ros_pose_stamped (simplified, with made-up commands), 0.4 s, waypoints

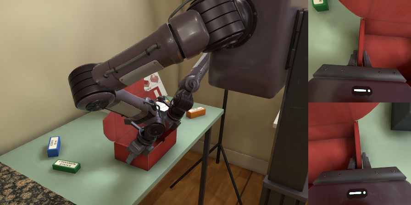R 439 -132 26, 50 5 -87, 10 -100 0, 16. L 416 96 26, 50 4 -87, 9 -100 0, 16. Base. Camera -168 759 632, 54 -75 -39, -81 -59 1
right_pose: {position: {x: 0.4392, y: -0.1318, z: 0.0260}, orientation: {x: -0.965, y: -0.048, z: -0.259, w: 0.012}}
right_gripper: {position: 0.0162}
left_pose: {position: {x: 0.4159, y: 0.0959, z: 0.0257}, orientation: {x: -0.965, y: -0.046, z: -0.258, w: 0.011}}
left_gripper: {position: 0.0164}
base: {forward: 0.0000, left: 0.0000, turn_left: 0.000}

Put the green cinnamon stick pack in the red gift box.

right_pose: {position: {x: 0.4412, y: -0.1304, z: 0.0825}, orientation: {x: -0.962, y: -0.044, z: -0.269, w: 0.011}}
right_gripper: {position: 0.0402}
left_pose: {position: {x: 0.4169, y: 0.0962, z: 0.0800}, orientation: {x: -0.963, y: -0.044, z: -0.267, w: 0.013}}
left_gripper: {position: 0.0404}
base: {forward: 0.0000, left: 0.0001, turn_left: 0.000}
